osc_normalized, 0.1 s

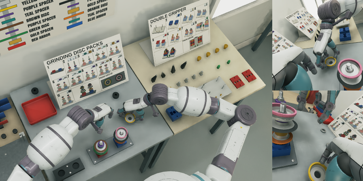R 645 -168 28, -13 11 -98, 65 76 0, 31, tips 23 22 138, 24 94 140, 9 54 83. L 643 -13 135, -15 -10 -98, -50 87 -1, 45, tips 21 -12 152, 21 -103 153, 9 -54 92. Base. Camera 86 334 1676, 36 -33 -87, -50 -86 11

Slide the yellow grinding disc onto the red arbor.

[-0.008, 0.015, 0.130, 0.000, 0.000, 0.000, 0.73, 0.000, 0.000, 0.000, 0.000, 0.000, 0.000, 0.000, 0.001, -0.009, 0.127, 0.065, -0.058, 0.000, 0.000, 0.000, 0.23, 0.000, 0.000, 0.000, 0.000, 0.000, 0.000, 0.000, 0.000, 0.000, 0.000, 0.000, 0.000]
